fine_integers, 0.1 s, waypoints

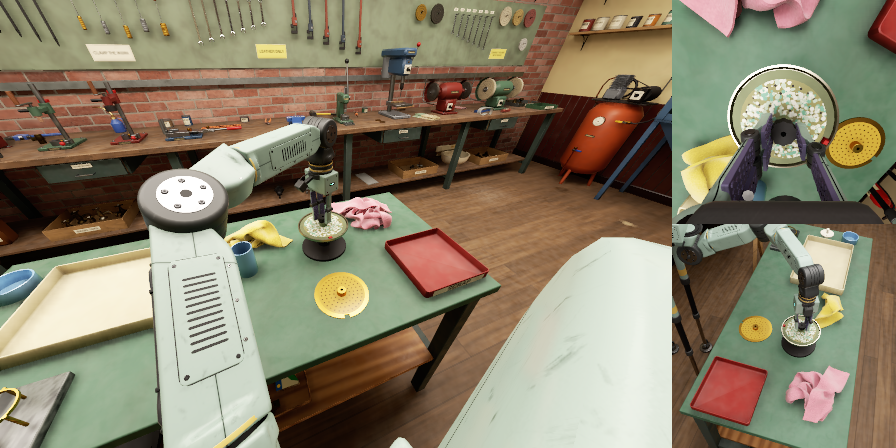R 698 -388 128, 0 -1 -100, -99 -10 0, 29. Base. Camera 224 -55 516, 63 -51 -59, -63 -78 0
69777,-38838,12775,23295,-21007,49,2886,0,0,0

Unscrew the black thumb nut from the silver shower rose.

69857,-38790,12753,23223,-21085,42,3906,17,-14,2
